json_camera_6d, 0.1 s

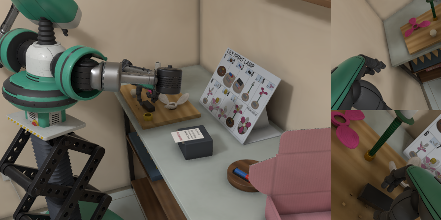R -85 -42 1746, 4 88 47, 88 -25 39, 45, tips 15 17 125, 23 77 126, 6 77 125, -10 40 66, -21 39 59. L -536 -358 1785, 4 88 47, -84 28 -46, 96, tips 15 12 123, 21 -106 124, 4 -106 125, -13 -107 122, -28 -104 102. Base. Camera 1649, -4 -88 -47
{"right": {"position": [-0.085, -0.042, 1.746], "rotation": [-0.465, -0.403, 0.788, 0.884, -0.253, 0.392], "gripper": 0.045, "thumb": [0.015, 0.017, 0.125], "index": [0.023, 0.077, 0.126], "middle": [0.006, 0.077, 0.125], "ring": [-0.010, 0.040, 0.066], "little": [-0.021, 0.039, 0.059]}, "left": {"position": [-0.536, -0.358, 1.785], "rotation": [0.536, 0.375, -0.757, -0.843, 0.279, -0.459], "gripper": 0.096, "thumb": [0.015, 0.012, 0.123], "index": [0.021, -0.106, 0.124], "middle": [0.004, -0.106, 0.125], "ring": [-0.013, -0.107, 0.122], "little": [-0.028, -0.104, 0.102]}, "base": [0.000, 0.000, 0.000]}

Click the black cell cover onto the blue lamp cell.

{"right": {"position": [-0.085, -0.029, 1.753], "rotation": [-0.464, -0.405, 0.788, 0.885, -0.254, 0.391], "gripper": 0.045, "thumb": [0.015, 0.017, 0.125], "index": [0.024, 0.076, 0.126], "middle": [0.006, 0.076, 0.125], "ring": [-0.010, 0.040, 0.066], "little": [-0.021, 0.039, 0.059]}, "left": {"position": [-0.537, -0.358, 1.785], "rotation": [0.536, 0.374, -0.757, -0.843, 0.279, -0.459], "gripper": 0.096, "thumb": [0.015, 0.012, 0.123], "index": [0.021, -0.106, 0.124], "middle": [0.004, -0.106, 0.125], "ring": [-0.013, -0.107, 0.122], "little": [-0.028, -0.104, 0.102]}, "base": [0.000, 0.000, 0.000]}
